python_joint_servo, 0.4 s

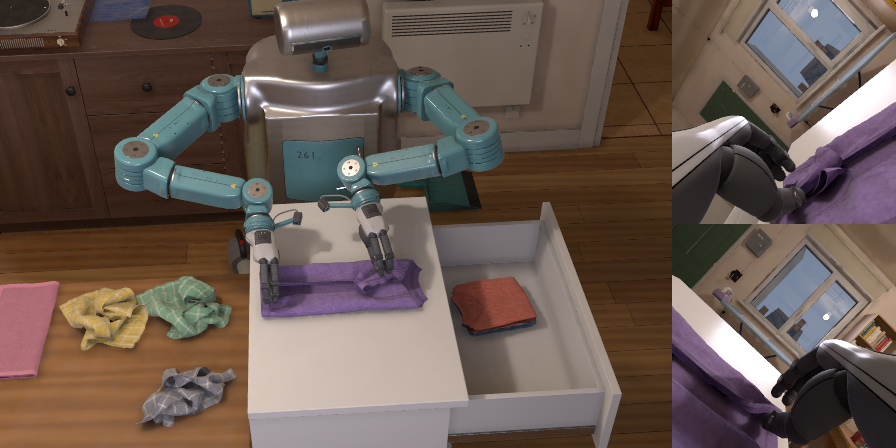R joints 101 40 -100 119 14 -74 94, 608 -125 244, 54 3 -84, 84 4 55, 19, tips 15 29 124, 22 62 125, 4 65 125. L joints 110 23 -106 122 28 -106 113, 554 106 258, 52 16 -84, -81 -24 -54, 21, tips 15 -30 124, 21 -66 126, 4 -65 125. Torso joints 241. Base. Camera 1986 -29 1600, -76 2 -65, 5 100 -2
right.servo_j([1.762, 0.705, -1.747, 2.074, 0.240, -1.288, 1.633])
right.gripper.move(0.019)
right.move_thumb(0.015, 0.029, 0.124)
right.move_index(0.022, 0.062, 0.125)
right.move_middle(0.004, 0.065, 0.125)
left.servo_j([1.918, 0.407, -1.854, 2.132, 0.481, -1.858, 1.977])
left.gripper.move(0.021)
left.move_thumb(0.015, -0.030, 0.124)
left.move_index(0.021, -0.066, 0.126)
left.move_middle(0.004, -0.065, 0.125)
torso.move(0.241)
base.move(0.000, 0.000, 0.000)

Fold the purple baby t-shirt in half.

right.servo_j([1.842, 0.748, -1.721, 2.048, 0.556, -1.142, 1.434])
right.gripper.move(0.027)
right.move_thumb(0.015, 0.026, 0.124)
right.move_index(0.021, 0.068, 0.125)
right.move_middle(0.004, 0.068, 0.126)
left.servo_j([1.950, 0.553, -1.777, 2.192, 0.631, -1.608, 1.804])
left.gripper.move(0.026)
left.move_thumb(0.015, -0.026, 0.124)
left.move_index(0.021, -0.068, 0.125)
left.move_middle(0.004, -0.068, 0.125)
